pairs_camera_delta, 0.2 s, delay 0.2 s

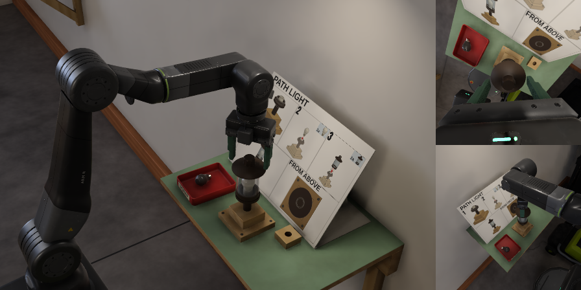R 78 34 1484, 0 78 62, 91 25 -32, 80. Camera 1167, 0 -78 -62

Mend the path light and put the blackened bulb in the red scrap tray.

position x=-3 y=-38 z=-31 rotation rx=+4.4 ry=+3.7 rz=-6.3
